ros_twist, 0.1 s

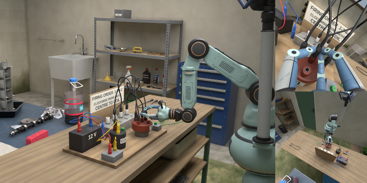R 549 159 986, 98 14 -11, 14 -99 1, 7, tips 0 -24 145, 5 2 146, -4 2 147. Base. Camera -187 1554 1491, 48 -85 -24, -87 -50 3

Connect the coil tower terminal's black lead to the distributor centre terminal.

twist: {linear: {x: -0.002, y: 0.000, z: -0.025}, angular: {x: 0.00, y: 0.00, z: 0.00}}
gripper: {position: 0.045}
thumb: {thumb_x: 0.000, thumb_y: 0.000, thumb_z: 0.000}
index: {index_x: 0.000, index_y: 0.000, index_z: 0.000}
middle: {middle_x: 0.000, middle_y: 0.000, middle_z: 0.000}
cmd_vel: {linear: {x: 0.000, y: 0.000}, angular: {z: 0.00}}
